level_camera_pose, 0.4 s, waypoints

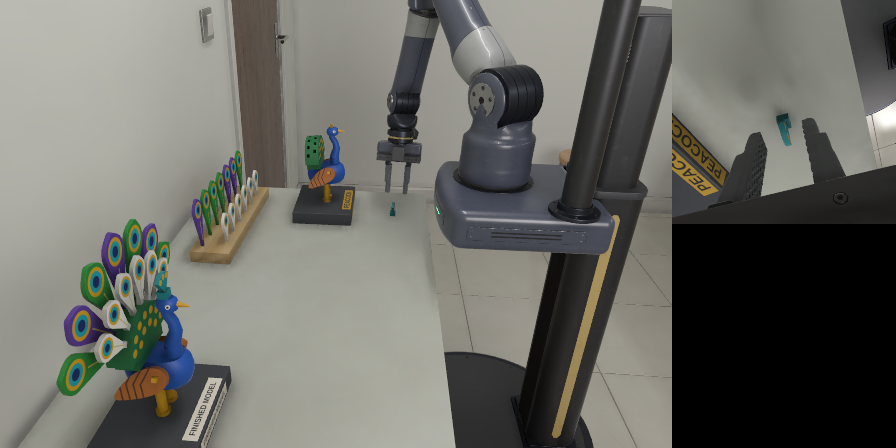R 160 565 1288, -5 98 -20, 98 0 -22, 34. Base. Camera 1392, 0 46 89, 100 0 0
R540641572495598480598500478034 B500500500

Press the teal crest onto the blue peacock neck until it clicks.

R540642571495598480597500477034
